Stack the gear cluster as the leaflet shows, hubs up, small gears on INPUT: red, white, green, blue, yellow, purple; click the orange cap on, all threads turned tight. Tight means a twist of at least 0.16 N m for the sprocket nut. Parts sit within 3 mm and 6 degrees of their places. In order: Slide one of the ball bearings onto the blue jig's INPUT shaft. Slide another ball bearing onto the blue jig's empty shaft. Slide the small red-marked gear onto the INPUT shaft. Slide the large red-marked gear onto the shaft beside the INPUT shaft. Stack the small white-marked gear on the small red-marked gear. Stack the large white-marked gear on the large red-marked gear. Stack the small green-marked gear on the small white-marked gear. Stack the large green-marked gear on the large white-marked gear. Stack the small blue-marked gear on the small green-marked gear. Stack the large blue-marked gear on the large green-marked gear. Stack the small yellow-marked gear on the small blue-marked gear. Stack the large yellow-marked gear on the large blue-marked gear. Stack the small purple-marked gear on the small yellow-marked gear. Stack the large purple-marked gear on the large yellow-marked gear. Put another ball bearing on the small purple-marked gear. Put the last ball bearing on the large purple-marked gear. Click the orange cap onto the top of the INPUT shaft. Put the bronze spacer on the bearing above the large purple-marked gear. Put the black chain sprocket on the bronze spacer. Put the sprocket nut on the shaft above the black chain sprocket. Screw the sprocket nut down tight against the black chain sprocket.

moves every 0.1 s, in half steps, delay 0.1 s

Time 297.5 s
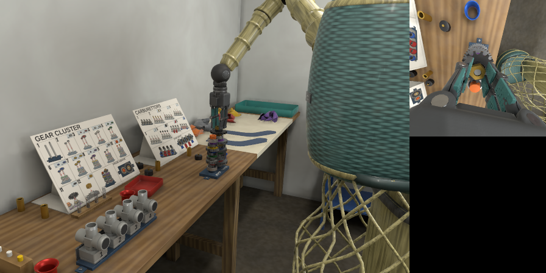C517 R521599622500600500573500432029e592450654

R498500498500602500500
R498500498500604500500
R498500500500606500500
R496500501500606500500
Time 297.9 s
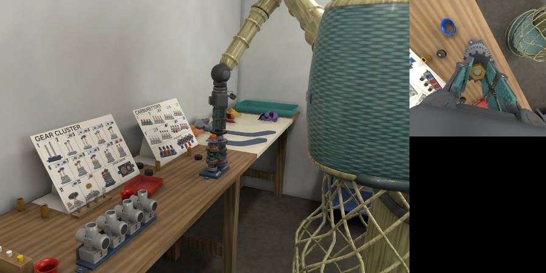C517 R521599622500600500506500400029e586444649

R496500501500606500500
R496500501500606500500
R496502501500606500500
R496502503500606500500
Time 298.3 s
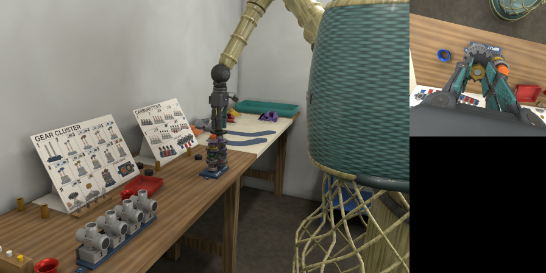C517 R521599621500600500434500425029e578438641

R496502503500606500500
R498502502502606500500
R498502502502606500500
R498502502502606500500
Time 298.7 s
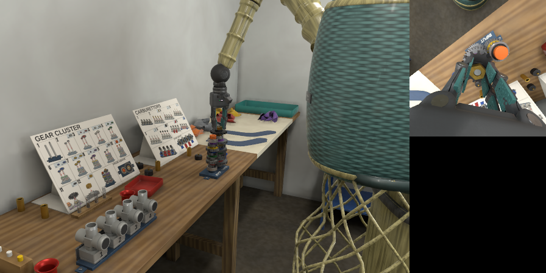C517 R520599621500600499400500494029e568431630

R498502502502606500500
R500502502502606500500
R500502502502606500500
R500502502502598500500
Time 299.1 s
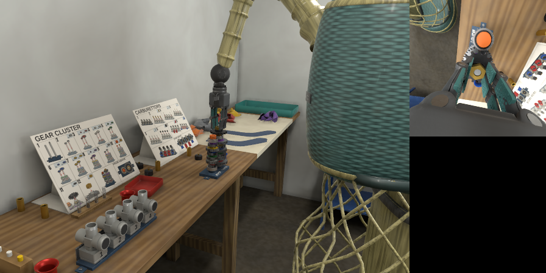C517 R520599621500600499425500566029e557427618

R500502502502580500500
R500502502500558500500
R500502502500530500500
R500502500500514500500
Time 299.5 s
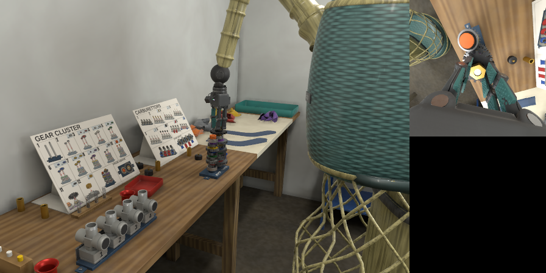C517 R520599622500600499457501590031e553426614

hold
hold
R500502500502506500529
hold
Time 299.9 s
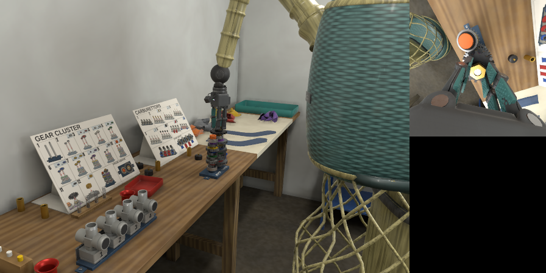C517 R520599622500600500458500591033e552426613

hold
hold
R502496500
R500486500
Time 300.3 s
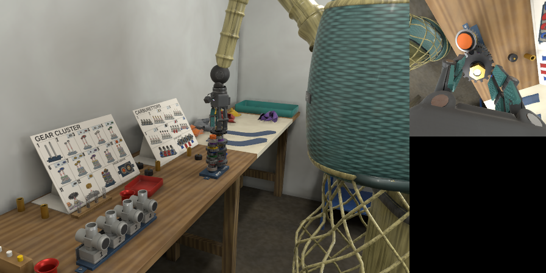C517 R520599622500600500459500591060e552426612

R501468496500500500540
R507446491500500500540
R515436481500500500540
R527436468500500500529
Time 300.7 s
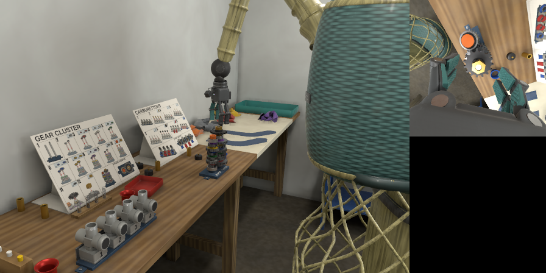C517 R522590620500600500460500591101e561418610

R536444456
R537454452
R534464454
R524476468
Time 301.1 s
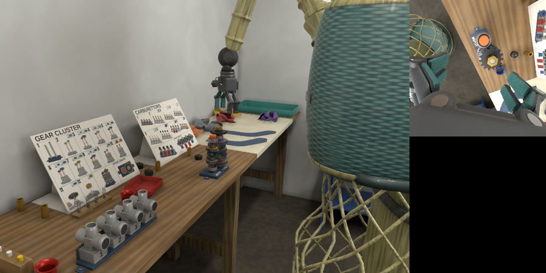C517 R529579610500600500459500591112e570408601

R513486482
R507494493
hold
hold
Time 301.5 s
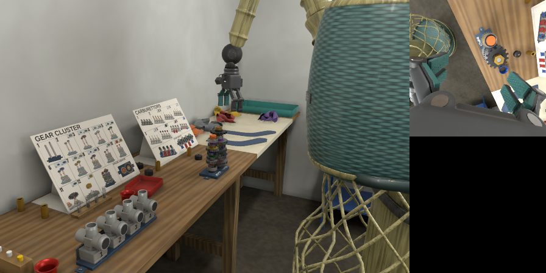C517 R531577608500600500459500591112e572406599

hold
hold
hold
hold
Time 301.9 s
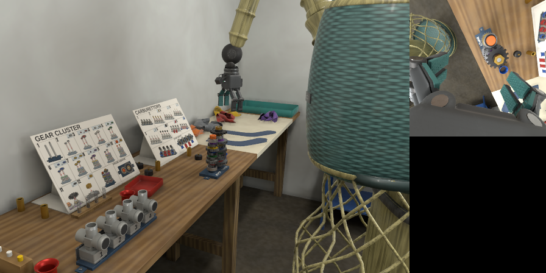C517 R531577608500600500459500591112e572406599

hold
hold
hold
hold
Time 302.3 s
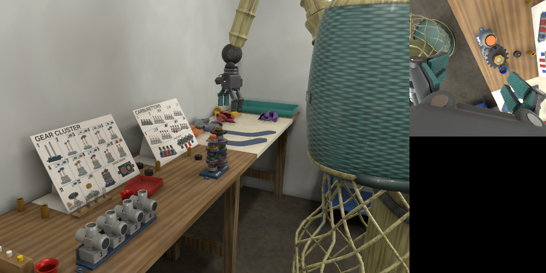C517 R531577608500600500459500591112e572406599

done
